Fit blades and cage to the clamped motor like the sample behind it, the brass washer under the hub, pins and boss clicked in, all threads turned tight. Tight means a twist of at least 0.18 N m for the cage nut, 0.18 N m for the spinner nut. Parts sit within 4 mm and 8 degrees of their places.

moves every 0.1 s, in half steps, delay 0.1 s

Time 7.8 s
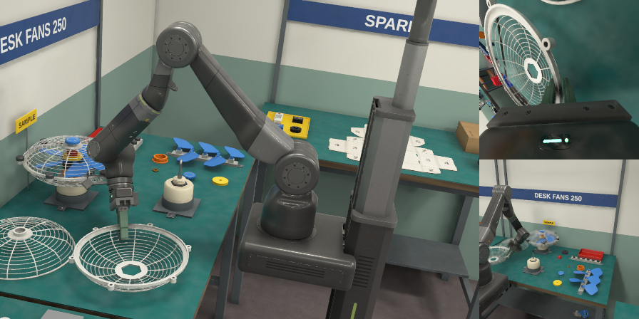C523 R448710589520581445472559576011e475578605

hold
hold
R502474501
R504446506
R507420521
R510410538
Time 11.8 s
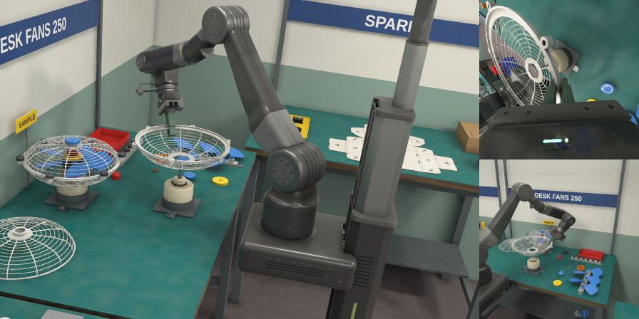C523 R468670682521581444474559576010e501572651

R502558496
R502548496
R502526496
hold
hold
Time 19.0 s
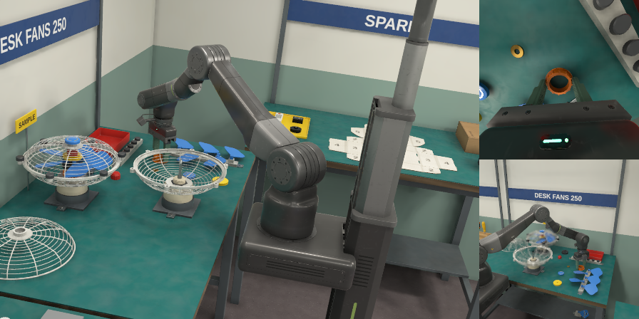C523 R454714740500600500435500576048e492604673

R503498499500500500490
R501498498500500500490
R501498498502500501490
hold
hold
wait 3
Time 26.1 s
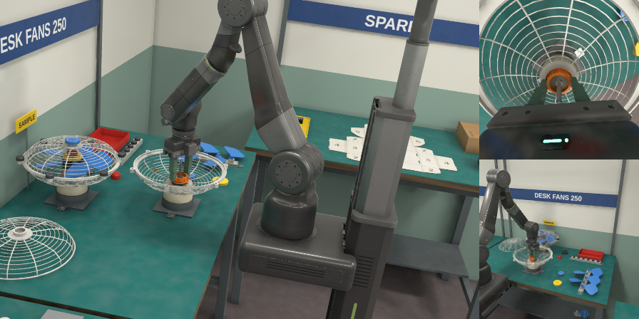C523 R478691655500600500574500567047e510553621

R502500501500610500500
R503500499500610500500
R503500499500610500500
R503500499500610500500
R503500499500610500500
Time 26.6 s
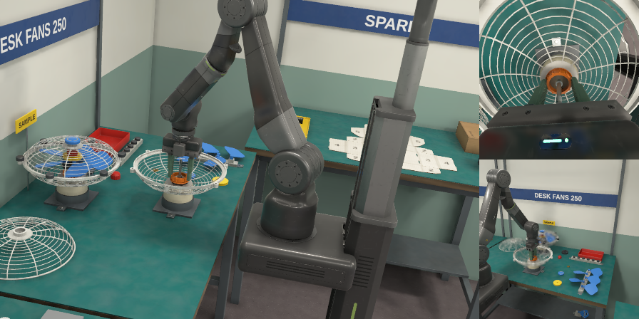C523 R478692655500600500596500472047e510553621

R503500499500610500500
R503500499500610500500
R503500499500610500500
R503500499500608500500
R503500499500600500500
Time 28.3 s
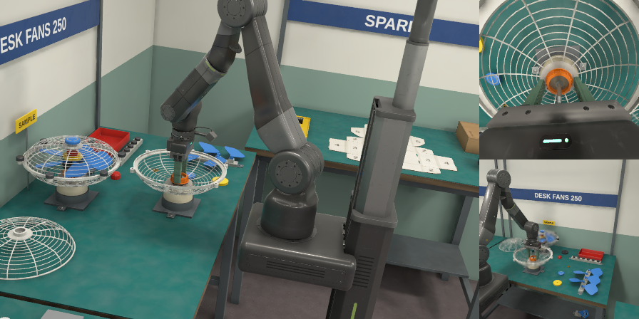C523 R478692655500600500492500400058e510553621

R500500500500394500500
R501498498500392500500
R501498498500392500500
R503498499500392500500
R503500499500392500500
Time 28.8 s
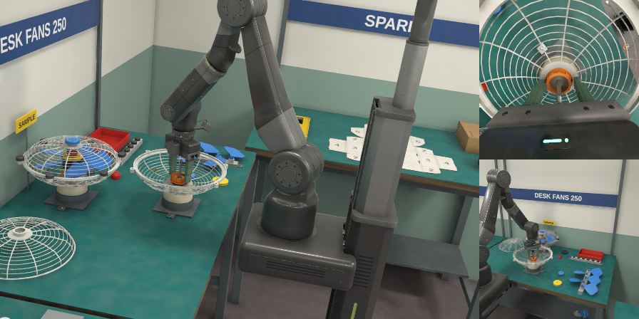C523 R478692655500600500579500438058e510553621

R503500499500392500500
R501500498500394500500
R501498498500394500500
R501498498500392500500
R500498500500392500500
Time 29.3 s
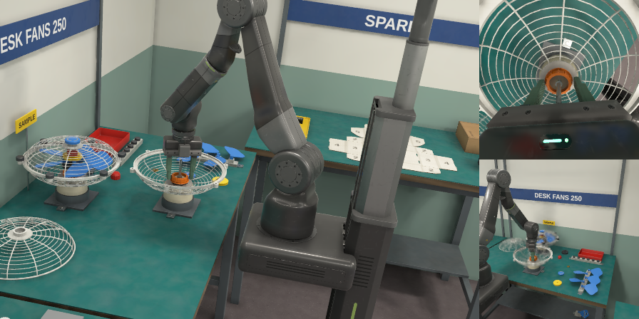C523 R478692655500600500594500533058e510553621

R502500501500392500500
R503500499500392500500
R501498498500392500500
R501498498500392500500
R501500498500392500500
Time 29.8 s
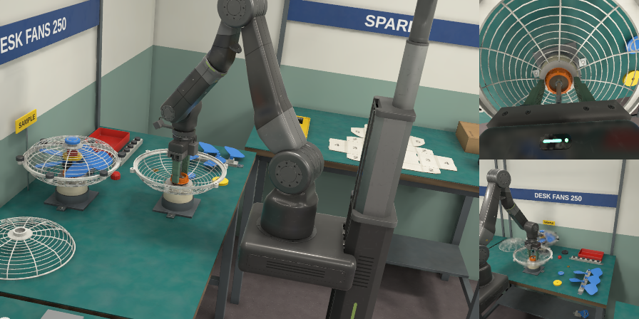C523 R478692655500600500522500598058e510553621

R503500499500394500500
R501498498500394500500
R501498498502392501500
R500498500502392501500
R503500499500392500500
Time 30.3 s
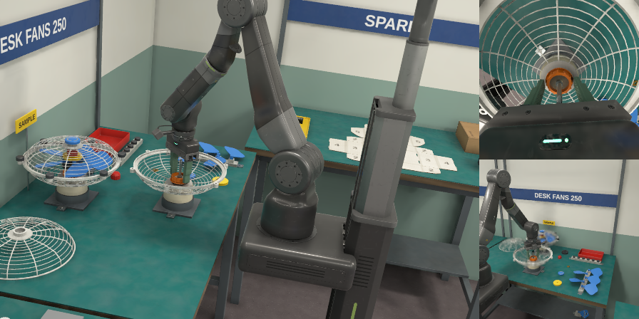C523 R478692655500600500429500571058e510553621

R503500499500392500500
R501498498500392500500
R501498498500400500500
R501500498500438500500
R502500501500478500500
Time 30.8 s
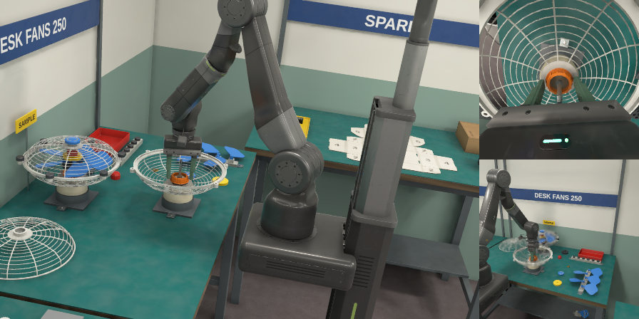C523 R478692655500600500402500480058e510553621

hold
hold
R501498498500500500460
R501498498500500500460
R501498498502500501460
hold
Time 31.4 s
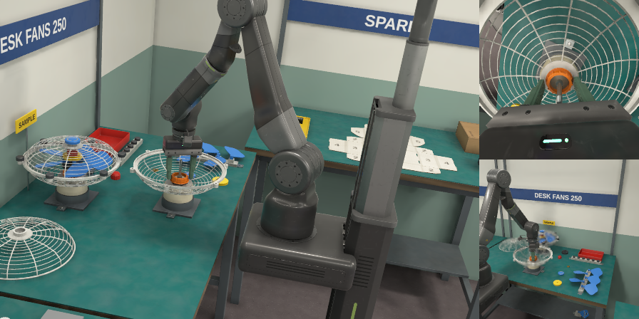C523 R478692655500600500405500470058e510553621

R503500499500500500460
R503500499500500500490
R503500499500508500490
R503500499500544500490
R503500499500584500500
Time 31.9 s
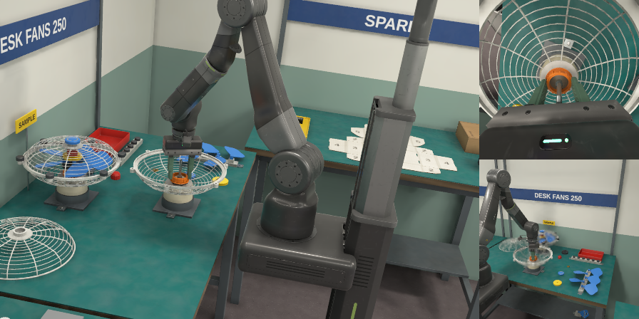C523 R478692655500600500403500476047e510553621

R503500499500604500500
R503500499500608500500
R503500499500608500500
R503500499500608500500
R503500499500608500500
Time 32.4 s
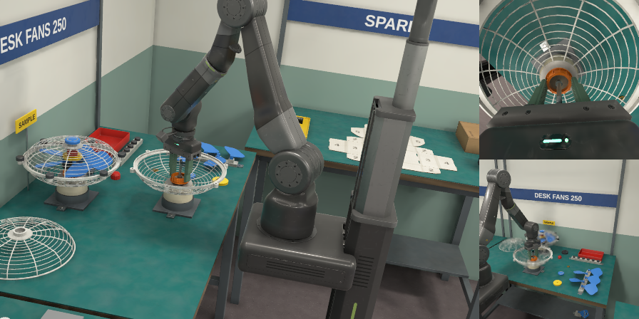C523 R478692655500600500425500566047e510553621

R503500499500608500500
R503500499500608500500
R503500499500608500500
R503500499500608500500
R503500499500608500500
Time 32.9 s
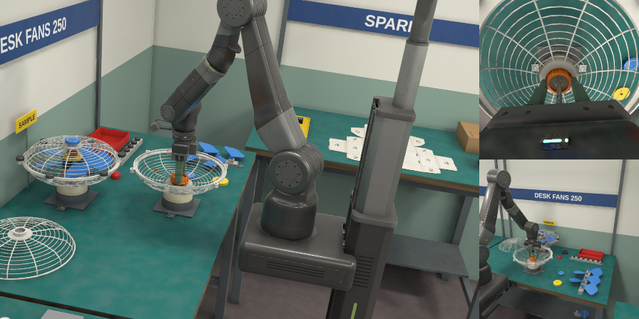C523 R478692655500600500516500599047e510553621

R503500499500608500500
R503500499500608500500
R503500499500608500500
R503500499500608500500
R503500499500608500500
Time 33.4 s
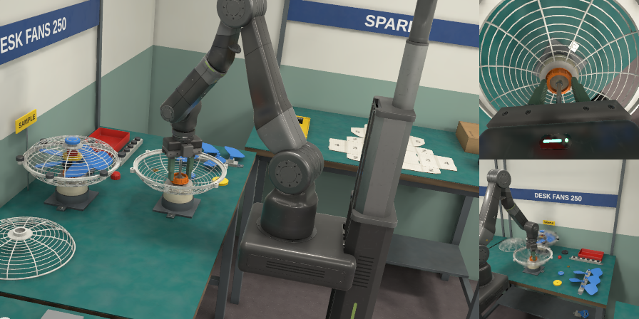C523 R478692655500600500592500539047e510553621

R503500499500608500500
R503500499500608500500
R503500499500608500500
R503500499500608500500
R503500499500608500500
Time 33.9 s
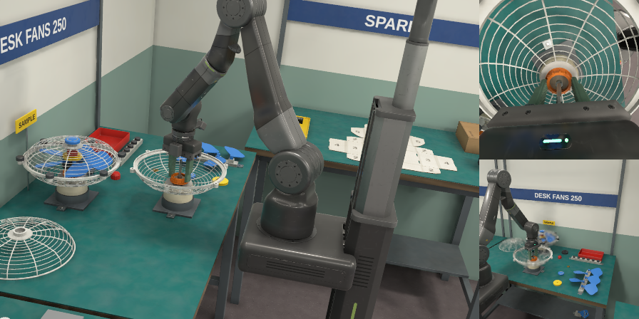C523 R478692655500600500582500443047e510553621

R503500499500608500500
R503500499500606500500
R503500499500606500500
R503500499500600500500
R503500499500564500500
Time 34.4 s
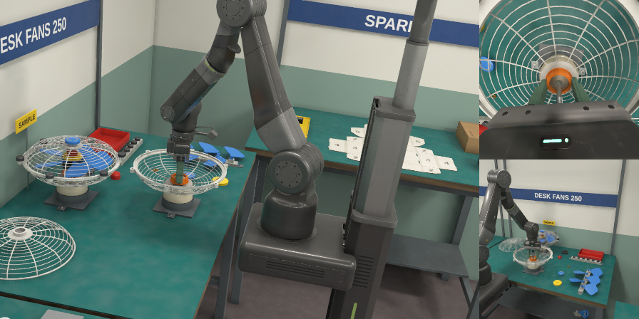C523 R478692655500600500497500400047e510553621

R503500499500524500500
hold
hold
R503500499500500500511
hold
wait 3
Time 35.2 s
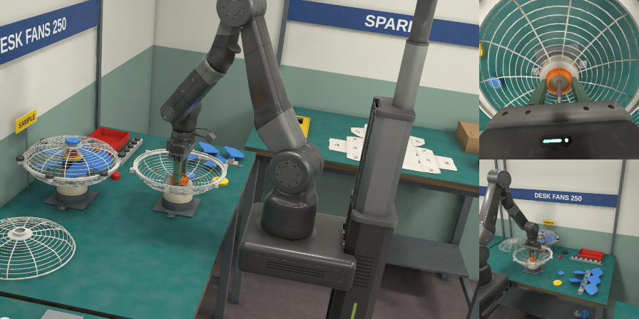C523 R478692655500600500478500403048e510553621

hold
R501498498500492500500
R501498498500456500500
R501498498500418500500
R503498499500398500500
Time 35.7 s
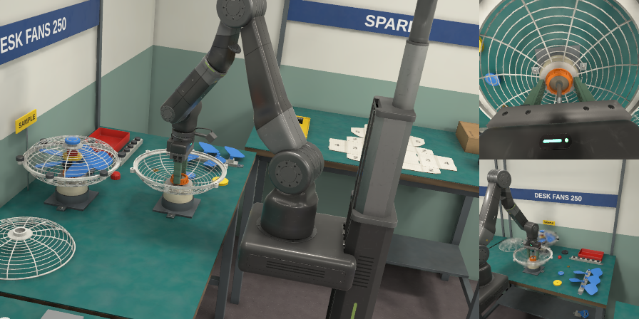C523 R478692655500600500491500400058e510554621

R503500499500394500500
R501500498500396500500
R500500500500396500500
R500498500500394500500
R503498499500394500500
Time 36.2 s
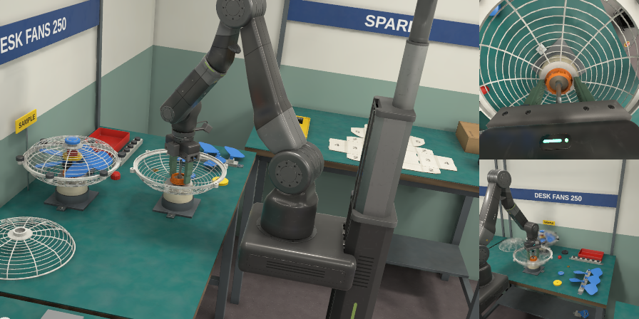C523 R478693655500600500577500436058e510554621

R503498499500396500500
R501500498500396500500
R501500498500396500500
R501498498500396500500
R503498499500394500500
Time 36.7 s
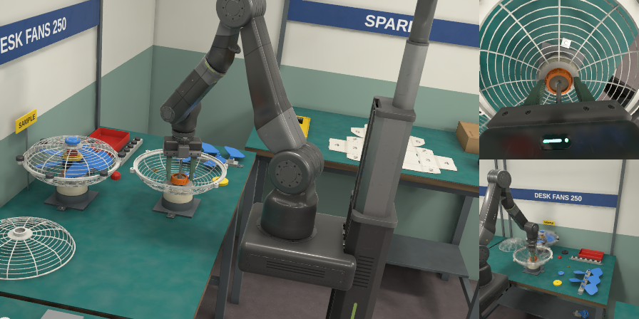C523 R478693655500600500596500528058e509554621

R503498499500394500500
R500500500500396500500
R500500500500396500500
R501500498500394500500
R503498499500394500500
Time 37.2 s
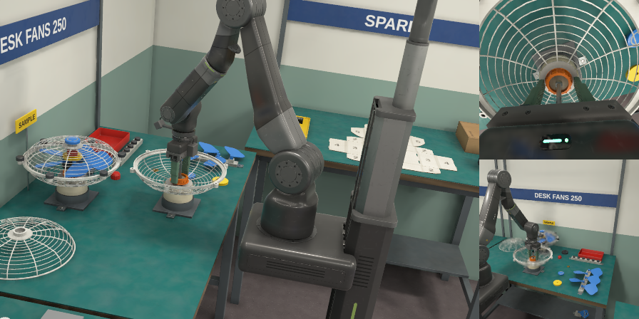C523 R478693655500600500530500595058e510554621

R503498499500396500500
R501498498500396500500
R501500498500396500500
R501500498500394500500
R501498498500394500500
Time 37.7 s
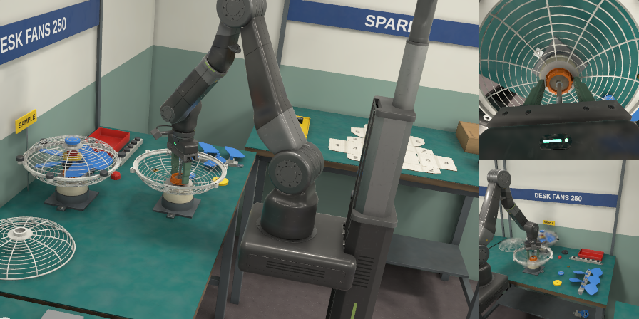C523 R478693655500600500437500578058e510554621

R501498498502402501500
R502498501502440501500
R503500499500478500500
hold
hold
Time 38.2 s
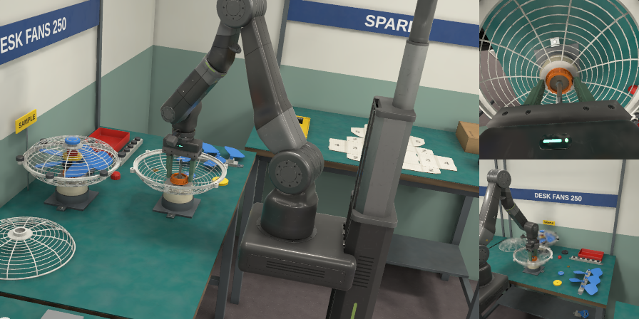C523 R478692655500600500402500522058e510553621

R501498498500502500460
R500498500500500500460
R500498500500500500460
R503500499500500500460
R503500499500508500490
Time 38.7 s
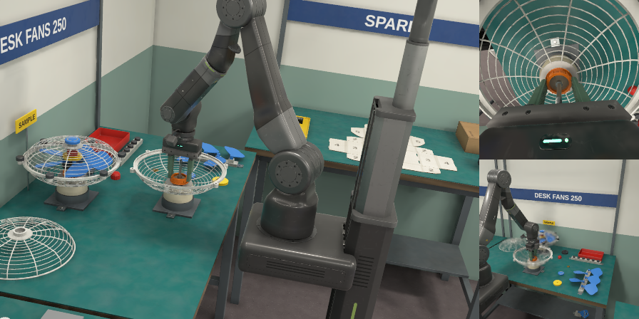C523 R478692655500600500402500522047e510554621

R503500499500544500490
R503500499500582500490
R503500499500602500500
R503500499500606500500
R503500499500604500500
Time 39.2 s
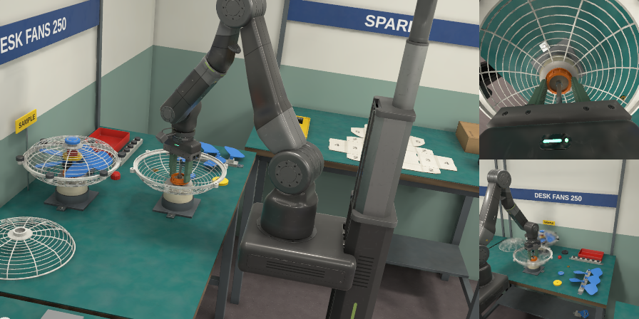C523 R478693655500600500426500567047e510554621

R503500499500604500500
R503500499500606500500
R503500499500606500500
R503500499500604500500
R503500499500604500500
